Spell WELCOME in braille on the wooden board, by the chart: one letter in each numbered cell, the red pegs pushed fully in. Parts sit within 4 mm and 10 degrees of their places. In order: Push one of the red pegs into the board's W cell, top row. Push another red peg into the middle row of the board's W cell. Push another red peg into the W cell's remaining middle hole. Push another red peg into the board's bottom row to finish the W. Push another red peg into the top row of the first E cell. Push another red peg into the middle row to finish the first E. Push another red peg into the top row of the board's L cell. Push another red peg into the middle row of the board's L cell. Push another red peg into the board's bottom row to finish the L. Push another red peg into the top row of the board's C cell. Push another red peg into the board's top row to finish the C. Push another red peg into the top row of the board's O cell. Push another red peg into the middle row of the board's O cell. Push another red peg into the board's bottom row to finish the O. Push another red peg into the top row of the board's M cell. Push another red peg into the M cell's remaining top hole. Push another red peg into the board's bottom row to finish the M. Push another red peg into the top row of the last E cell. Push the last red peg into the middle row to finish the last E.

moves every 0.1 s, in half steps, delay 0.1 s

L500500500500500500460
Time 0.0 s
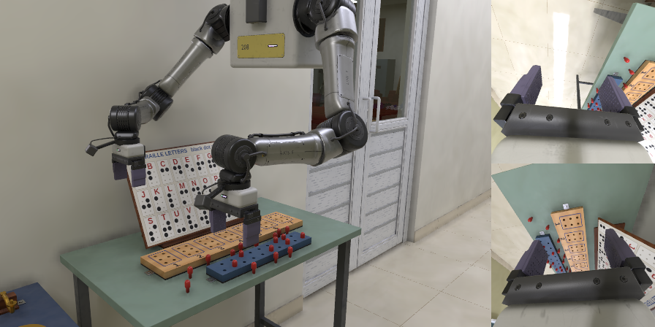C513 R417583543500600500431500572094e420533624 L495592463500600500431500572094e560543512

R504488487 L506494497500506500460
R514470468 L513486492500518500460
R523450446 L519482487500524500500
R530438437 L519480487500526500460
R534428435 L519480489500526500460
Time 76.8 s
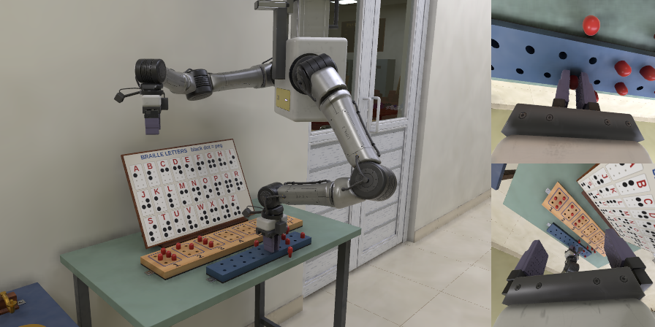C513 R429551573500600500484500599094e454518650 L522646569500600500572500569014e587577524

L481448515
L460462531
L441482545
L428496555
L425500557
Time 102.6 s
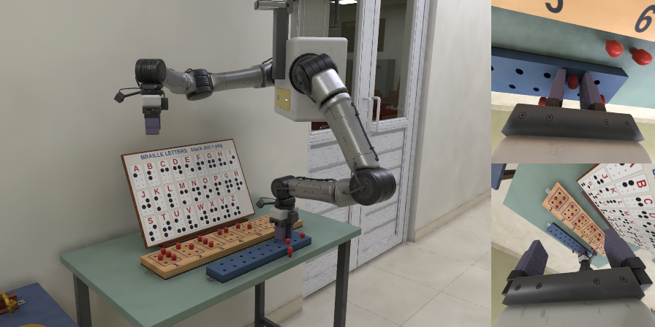C513 R429551573500600500484500599094e454518650 L534647593500600500572500569018e590583535

hold
hold
L500496500
L500476500
L497454500
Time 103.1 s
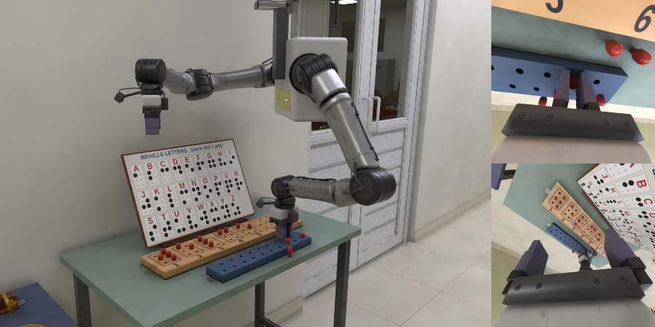C513 R429551573500600500484500599094e454518650 L534644593499600500572500569014e590582535

L484448506
L468454515
L445472526
L432490532
L425500536
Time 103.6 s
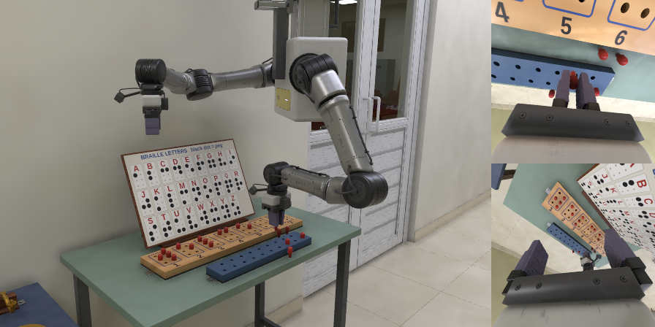C513 R429551573500600500484500599094e454518650 L523635597500600500572500569014e582588540

L425500536
L425504536
L430510534
L451520523
L477528510
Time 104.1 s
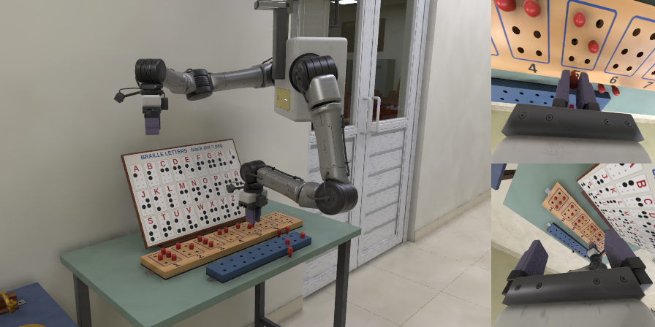C513 R429551573500600500484500599094e454518650 L505637606500600500572500569014e566596552

L494524503
L499514499
hold
hold
hold
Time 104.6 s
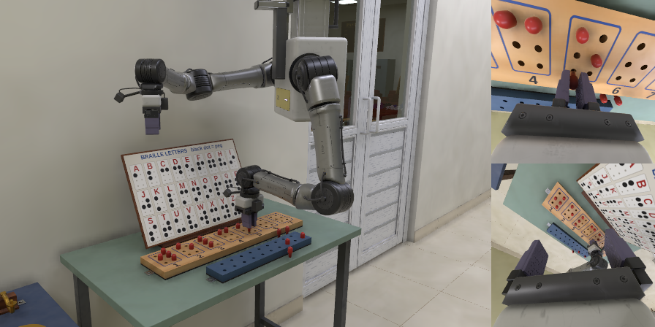C513 R429551573500600500484500599094e454518650 L504641606500600500572500569014e566597553

hold
L500504503
L500508503
L500514500
L500522500
L500528500
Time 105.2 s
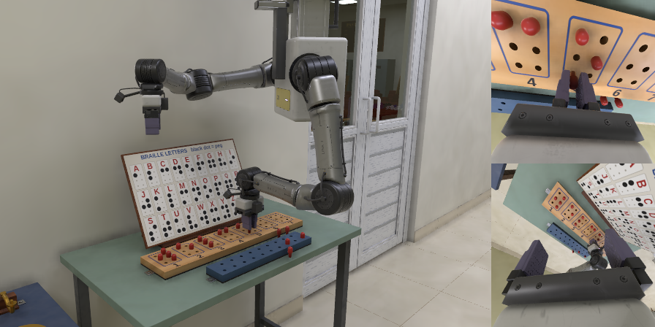C513 R429551573500600500484500599094e454518650 L504643606500600500572500569014e566597553

L501532501
L501528501
hold
hold
L500506500
L500502500500500500510
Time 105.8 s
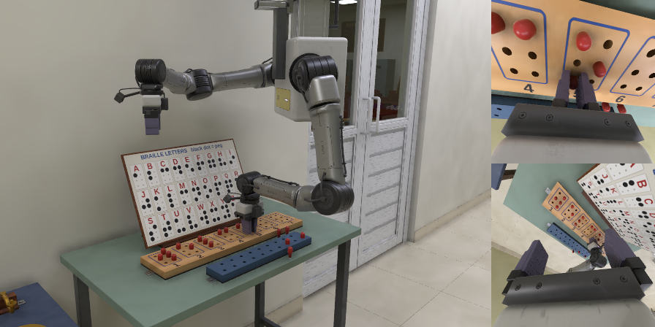C513 R429551573500600500484500599094e454518650 L504646606499600500572500569014e566597553

L500500500500500500506
hold
hold
hold
hold
L500496500500500500506
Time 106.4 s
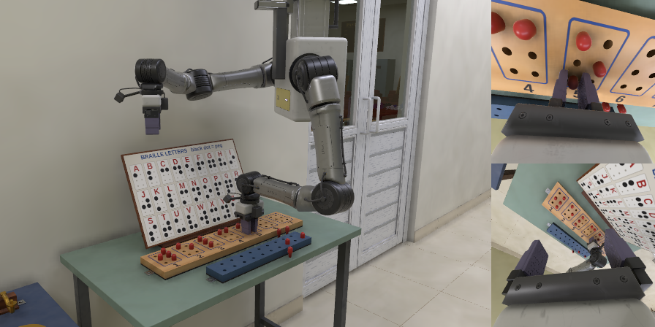C513 R429551573500600500484500599094e454518650 L504647606499600500572500569020e566597553

L500474500
L506452497
L525454483
L547472465
L563488453
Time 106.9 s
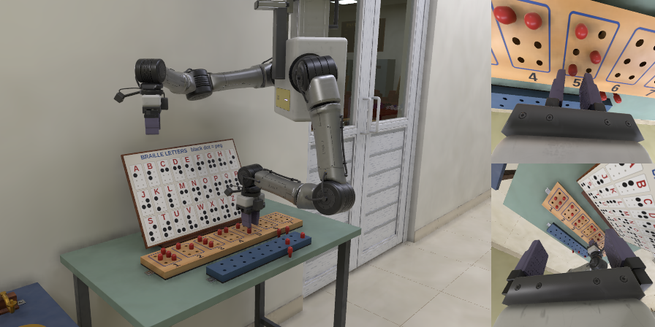C513 R429551573500600500484500599094e454518650 L506639605499600500572500569026e568596551

L566496451
L565500452
L565502452e559458452
L565500452
L563500453
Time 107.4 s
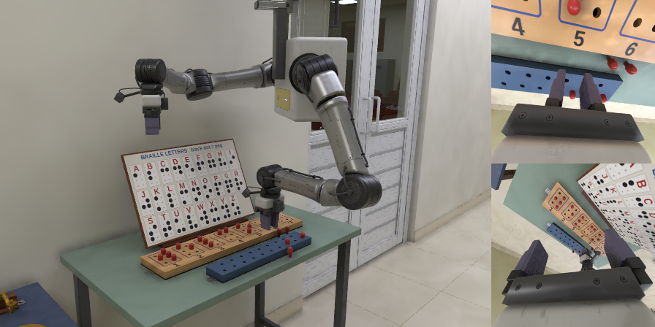C513 R429551573500600500484500599094e454518650 L525637591499600500572500569026e586584534

L554506459
L544512468
L526516481
L512516492
L501510499
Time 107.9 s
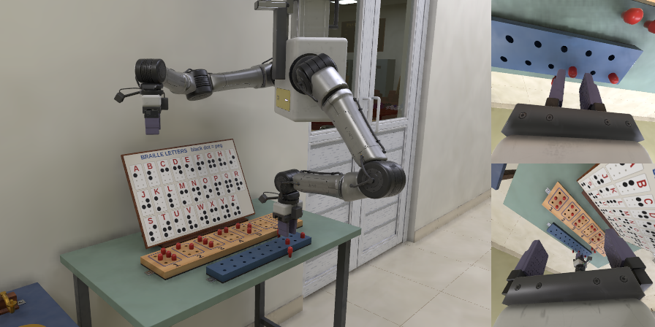C513 R429551573500600500484500599094e454518650 L536640583499600500572500569026e593575526

L500504500
hold
hold
L500514500
L500530500
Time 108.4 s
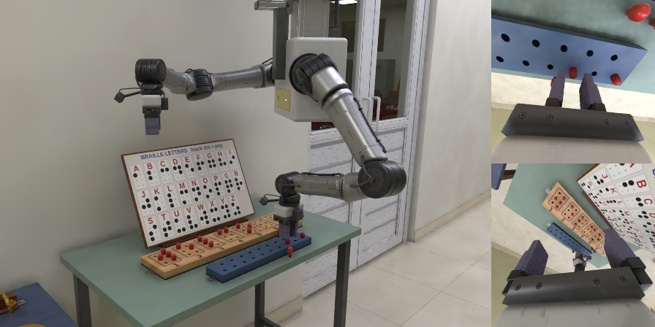C513 R429551573500600500484500599094e454518650 L536641583499600500572500569026e593575527

L500530500
L500520500
L500510500
L500504500
hold
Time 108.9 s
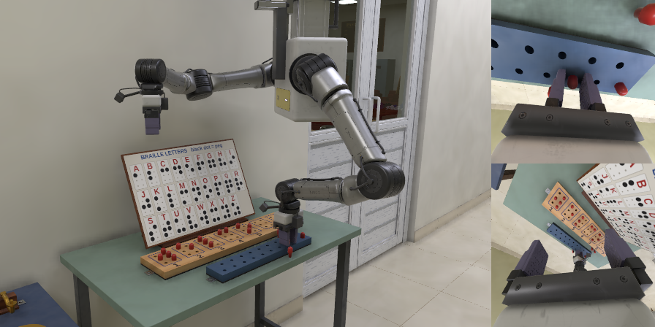C513 R429551573500600500484500599094e454518650 L536647583499600500572500569026e593576528

L500500500500500500474
hold
hold
hold
hold
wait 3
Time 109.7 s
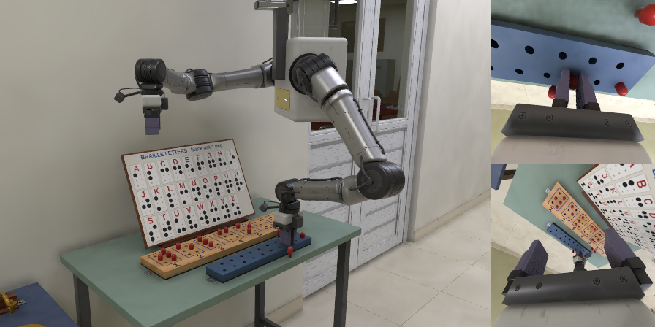C513 R429551573500600500484500599094e454518650 L536647583499600500572500569014e593576528

L500496500
L500476500
L498454504
L492448515
L483454532
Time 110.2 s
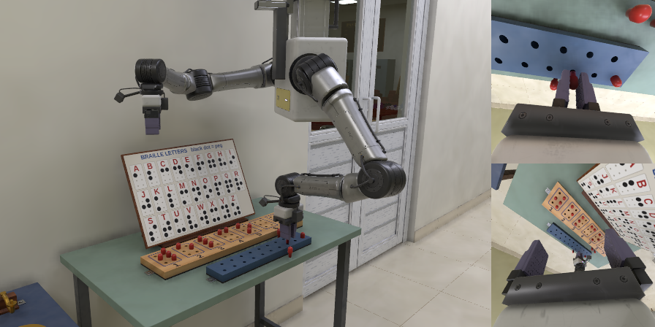C513 R429551573500600500484500599094e454518650 L536639584499600500572500569014e593576527

L469472555
L458490576
L453498588
L455500587
L455500584
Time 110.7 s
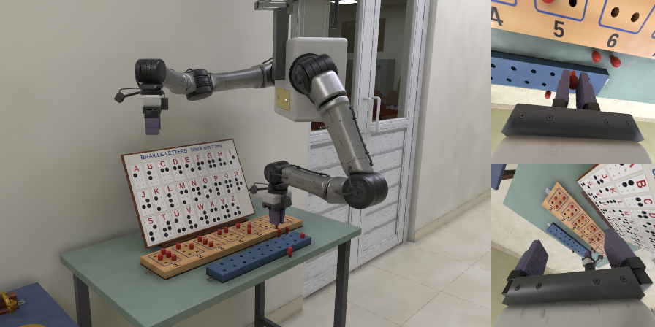C513 R429551573500600500484500599094e454518650 L525635603500600500572500569014e584590546

L455500584
L453500586
L455500584
L457502580
L461508573
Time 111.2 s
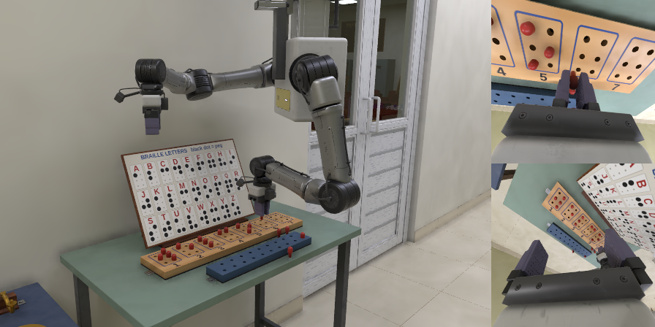C513 R429551573500600500484500599094e454518650 L513635625500600500572500569014e571599568

L474520548
L487530525
L497526506
L499514501
hold
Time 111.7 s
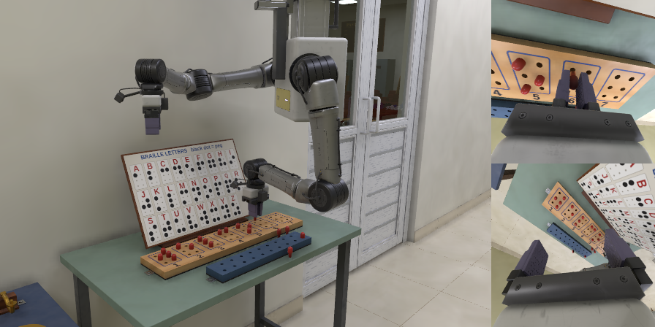C513 R429551573500600500484500599094e454518650 L510641633500600500572500569014e567600574

hold
hold
L500504497
L500510497
L501516499
L501522499
